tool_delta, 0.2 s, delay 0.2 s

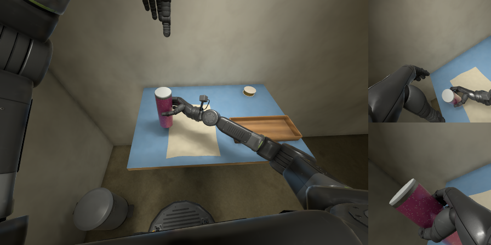R -94 441 439, -98 14 -16, -16 0 99, 63, tips 15 10 124, 21 87 125, 4 88 125, -13 89 122, -28 87 109. L -45 102 393, 0 100 0, 12 0 -99, 96, tips 15 12 123, 21 -106 124, 4 -106 125, -13 -107 122, -28 -104 102. Base. Head -7 50. Camera 614, 0 78 63, 100 0 0

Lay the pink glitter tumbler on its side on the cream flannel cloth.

R501499498500500500485t500539491i500481498m500486498r500494500l501496501 L502502499500500500500 B577453452 E500500
